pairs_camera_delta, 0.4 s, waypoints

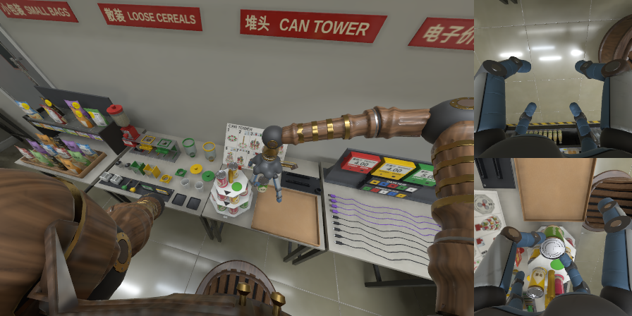R 129 110 771, 0 65 76, -86 39 -33, 45, tips 0 -33 177, 116 0 177, 0 32 177, -116 0 176. L -750 474 781, 0 65 76, 89 -34 29, 120, tips 0 70 179, 69 0 179, 0 -69 179, -69 0 179. Base. Camera 930, 0 -65 -76

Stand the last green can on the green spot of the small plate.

R: position x=-93 y=-25 z=-9 rotation rx=+0.3 ry=-2.9 rz=-3.0 grip=-15 thumb thumb_x=+0 thumb_y=+18 thumb_z=-9 index index_x=+0 index_y=+0 index_z=+0 middle middle_x=+0 middle_y=-25 middle_z=-13 ring ring_x=+0 ring_y=+0 ring_z=+0 | L: position x=+0 y=+0 z=-1 grip=+1 thumb thumb_x=+0 thumb_y=+0 thumb_z=+0 index index_x=+0 index_y=+0 index_z=+0 middle middle_x=+0 middle_y=+0 middle_z=+0 ring ring_x=+0 ring_y=+0 ring_z=+0 | base forward=+0 left=+0 turn_left=+0.0
